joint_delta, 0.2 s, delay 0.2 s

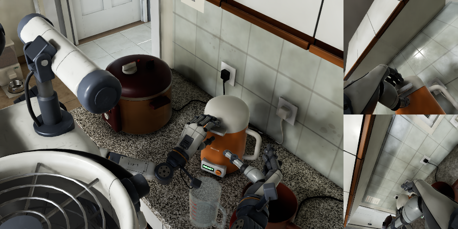R joints 8 13 41 128 -98 82 -113, 407 -211 423, 30 95 10, 94 -27 -22, 96, tips 15 -12 123, 21 106 124, 4 106 125, -13 107 122, -28 104 102. L joints 20 12 -54 80 -95 -63 110, 554 56 225, 95 15 -28, -27 -4 -96, 43, tips 14 -14 125, 21 -72 125, 4 -72 125, -13 -72 122, -28 -75 109. Torso joints 735. Camera -144 -636 1081, 47 62 -63, 80 -60 0

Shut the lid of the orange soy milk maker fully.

L465516495563494486469492t501492499i500500500m500500501r500500500l500499500
